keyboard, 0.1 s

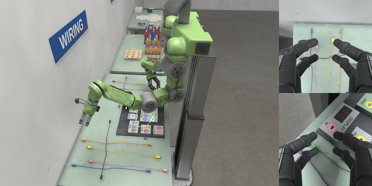R 154 1029 1483, 41 72 -56, -81 0 -58, 30, tips 18 -23 147, 18 23 147, -18 23 147, -18 -23 147. L -315 802 827, -41 91 3, 8 1 100, 29, tips 18 23 147, 18 -23 147, -18 -23 147, -18 23 147. Base. Camera 1925, 0 59 81, 100 0 0

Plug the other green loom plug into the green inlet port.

R> d4 f4 w1 k2 q6 l2
